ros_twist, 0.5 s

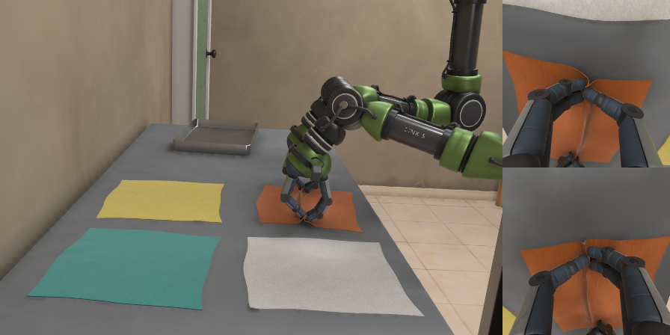R 428 -108 14, -2 0 -100, -100 6 2, 0, tips 0 -5 140, 12 9 143, -12 10 143. L 431 87 14, -1 0 -100, 100 4 -1, 0, tips 0 4 139, 12 -9 143, -12 -10 143. Base. Camera 502 1070 397, 5 -96 -28, -100 -6 5

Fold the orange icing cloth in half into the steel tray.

right_twist: {linear: {x: -0.001, y: -0.002, z: -0.003}, angular: {x: 0.00, y: 0.00, z: 0.00}}
right_gripper: {position: 0.000}
right_thumb: {thumb_x: 0.000, thumb_y: -0.002, thumb_z: 0.004}
right_index: {index_x: 0.000, index_y: 0.000, index_z: 0.003}
right_middle: {middle_x: 0.000, middle_y: 0.001, middle_z: 0.004}
left_twist: {linear: {x: -0.002, y: 0.000, z: -0.001}, angular: {x: 0.00, y: 0.00, z: 0.00}}
left_gripper: {position: 0.000}
left_thumb: {thumb_x: 0.000, thumb_y: 0.001, thumb_z: 0.003}
left_index: {index_x: 0.000, index_y: 0.001, index_z: 0.001}
left_middle: {middle_x: 0.000, middle_y: -0.001, middle_z: 0.002}
cmd_vel: {linear: {x: 0.000, y: 0.000}, angular: {z: 0.000}}
